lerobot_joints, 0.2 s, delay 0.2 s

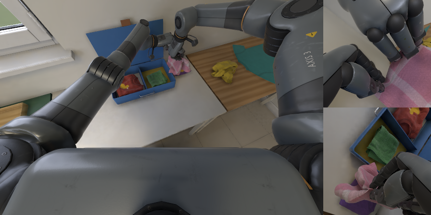R joints 96 39 -108 56 -64 56 100, 688 -117 200, 41 -50 -76, -13 80 -59, 0, tips 16 37 124, 24 52 125, 6 52 126, -13 48 121. L joints 70 6 -16 23 99 -50 -93, 774 -78 199, 39 -50 -77, -15 79 -59, 0, tips 15 -37 125, 24 -51 125, 6 -50 125, -13 -48 121. Torso joints 691. Base. Head 0 63. Camera 114 0 646, 45 0 -89, 0 -100 0
{"right_j1.pos": 95.8, "right_j2.pos": 38.5, "right_j3.pos": -108.5, "right_j4.pos": 56.3, "right_j5.pos": -64.3, "right_j6.pos": 55.9, "right_j7.pos": 99.9, "right_grip.pos": 0, "right_thumb_x.pos": 15.7, "right_thumb_y.pos": 36.9, "right_thumb_z.pos": 123.7, "right_index_x.pos": 23.9, "right_index_y.pos": 52.1, "right_index_z.pos": 124.9, "right_middle_x.pos": 5.6, "right_middle_y.pos": 52.0, "right_middle_z.pos": 126.1, "right_ring_x.pos": -12.7, "right_ring_y.pos": 48.2, "right_ring_z.pos": 121.0, "left_j1.pos": 70.4, "left_j2.pos": 5.6, "left_j3.pos": -15.6, "left_j4.pos": 23.5, "left_j5.pos": 98.6, "left_j6.pos": -49.5, "left_j7.pos": -92.5, "left_grip.pos": 0, "left_thumb_x.pos": 15.0, "left_thumb_y.pos": -37.2, "left_thumb_z.pos": 124.5, "left_index_x.pos": 23.8, "left_index_y.pos": -51.1, "left_index_z.pos": 125.1, "left_middle_x.pos": 5.6, "left_middle_y.pos": -50.3, "left_middle_z.pos": 125.0, "left_ring_x.pos": -12.6, "left_ring_y.pos": -48.0, "left_ring_z.pos": 121.4, "t1.pos": 691.4, "forward.pos": 0.0, "left.pos": 0.0, "turn_left.pos": 0.0, "pan.pos": -0.1, "tilt.pos": 63.0}

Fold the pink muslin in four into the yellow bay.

{"right_j1.pos": 94.7, "right_j2.pos": 36.2, "right_j3.pos": -108.2, "right_j4.pos": 57.5, "right_j5.pos": -64.3, "right_j6.pos": 53.6, "right_j7.pos": 102.2, "right_grip.pos": 0, "right_thumb_x.pos": 20.6, "right_thumb_y.pos": 69.5, "right_thumb_z.pos": 108.3, "right_index_x.pos": 22.8, "right_index_y.pos": 33.5, "right_index_z.pos": 115.8, "right_middle_x.pos": 5.6, "right_middle_y.pos": 39.5, "right_middle_z.pos": 119.0, "right_ring_x.pos": -13.1, "right_ring_y.pos": 47.7, "right_ring_z.pos": 120.9, "left_j1.pos": 58.2, "left_j2.pos": 7.3, "left_j3.pos": -11.9, "left_j4.pos": 41.8, "left_j5.pos": 84.5, "left_j6.pos": -51.7, "left_j7.pos": -81.9, "left_grip.pos": 0, "left_thumb_x.pos": 21.1, "left_thumb_y.pos": -72.6, "left_thumb_z.pos": 108.0, "left_index_x.pos": 21.8, "left_index_y.pos": -31.2, "left_index_z.pos": 116.1, "left_middle_x.pos": 5.6, "left_middle_y.pos": -40.3, "left_middle_z.pos": 119.8, "left_ring_x.pos": -12.2, "left_ring_y.pos": -48.0, "left_ring_z.pos": 121.4, "t1.pos": 690.0, "forward.pos": 0.0, "left.pos": 0.0, "turn_left.pos": 0.0, "pan.pos": -0.1, "tilt.pos": 63.0}
